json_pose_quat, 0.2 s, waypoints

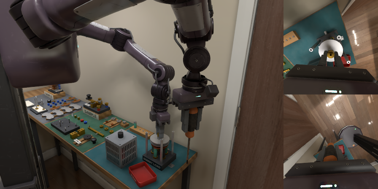R 431 -250 334, 0 0 -100, -100 -1 0, 29. L 455 26 144, 0 0 -100, -1 -100 0, 22. Base. Camera 116 -721 647, 30 88 -36, 94 -33 -1
{"right": {"position": [0.431, -0.250, 0.334], "rotation": [0.001, -0.712, 0.702, 0.002], "gripper": 0.029}, "left": {"position": [0.455, 0.026, 0.144], "rotation": [0.000, 1.000, -0.007, -0.001], "gripper": 0.022}, "base": [0.000, 0.000, 0.000]}

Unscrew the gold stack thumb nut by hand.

{"right": {"gripper": 0.000}, "left": {"position": [0.456, 0.027, 0.143], "rotation": [0.000, 0.977, 0.213, -0.002], "gripper": 0.000}}
